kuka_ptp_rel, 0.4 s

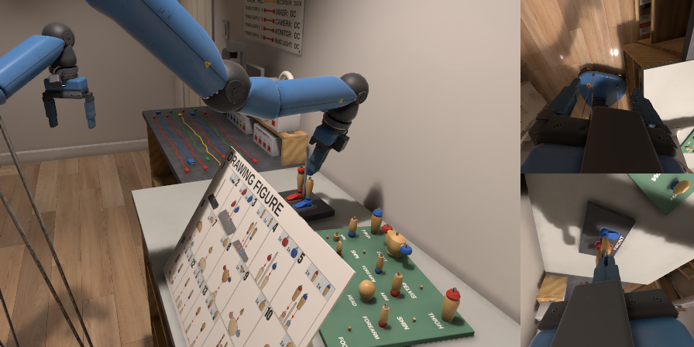R joints 60 38 53 18 -99 66, 410 -645 918, 19 28 -94, -83 56 0, 5. L joints -25 23 93 0 -115 25, 512 13 981, 0 0 -100, 0 -100 0, 94. Torso joints 760. Base. Camera -553 -503 1325, 91 0 -41, 1 -100 3

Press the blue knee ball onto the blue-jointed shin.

R: PTP_REL {A1 0.03, A2 0.36, A3 -2.25, A4 -0.10, A5 1.78, A6 -0.61}
R: GRIP(0.0)
L: PTP_REL {A1 0.00, A2 0.06, A3 -0.15, A4 0.00, A5 0.06, A6 0.00}
